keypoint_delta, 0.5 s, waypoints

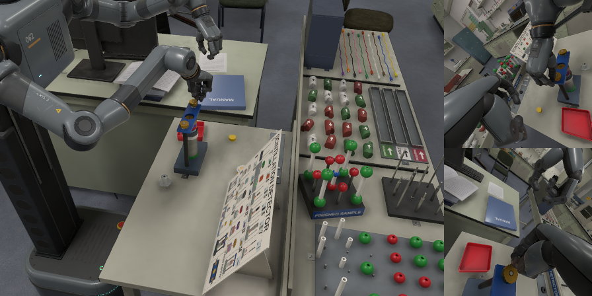R -72 735 1115, 0 100 0, 52 0 85, 0, tips 19 45 121, 24 55 126, 6 49 124, -13 42 61. L -41 646 1246, 0 100 0, -64 1 77, 11, tips 17 -27 107, 26 -65 109, 6 -44 75, -13 -40 66. Base. Camera 958, 1 66 75, 100 -2 0

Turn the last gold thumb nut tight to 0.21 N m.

R504502462500499500500500500t500509495i499488495m500493496r500501496 L501500498496500504502500497t500501500i500500500m500500499r500500500 B500500498
